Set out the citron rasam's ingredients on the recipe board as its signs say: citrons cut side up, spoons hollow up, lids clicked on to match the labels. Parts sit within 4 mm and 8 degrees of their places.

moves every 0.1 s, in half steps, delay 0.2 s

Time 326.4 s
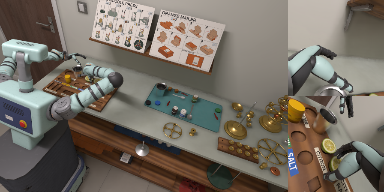C545 R419744525500600500486500599052t513507605i518572606m504572605e472677451 L394729567586548482480499402080t513509604i518415605m503413605e281714532

B500499500
B500494500
B500486500
B500477500
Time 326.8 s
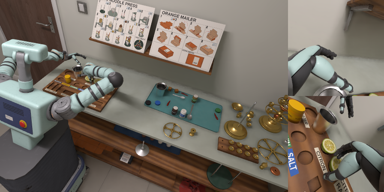C545 R419744525500600500486500599052t513507605i518572606m504572605e473677451 L395729567586548482480499402080t513509604i518415605m503413605e282714531

L508496495 B500470500
B501463501
B501457501
B500451500
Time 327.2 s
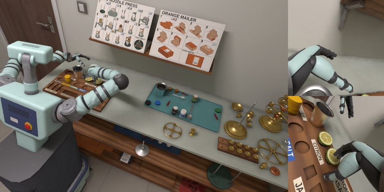C545 R433744519500600500486500599053t513507605i518572606m504572605e485677447 L409729561586548482480500402080t513509604i518415605m503413605e294714527

B500446500
B501442500
B501438500
B501434500
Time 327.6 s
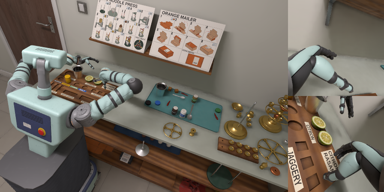C545 R456744511500600500486500599053t513507605i518572606m504572605e507677438 L432729552586548482480500402080t513509604i518415605m503413605e315714518

B501432501
B500431501
B500429500
B501430500
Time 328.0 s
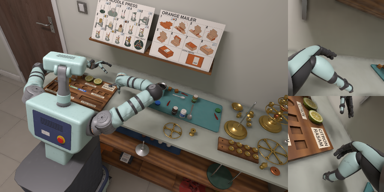C545 R480744501500600500486500599053t513507605i518572606m504572605e535677428 L456729543586548482480499402080t513509604i518415605m503413605e343714507

B501431501
B501433501
B501435500
B500439500
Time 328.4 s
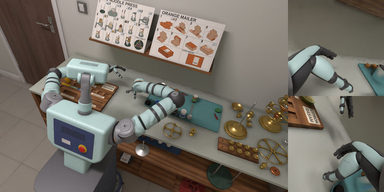C545 R509744490499600500486500599053t513507605i518572606m504572605e563677417 L485729532586548483480499402080t513509604i518415605m503413605e371714496

B500443500
B501449500
B501454501
B500460501
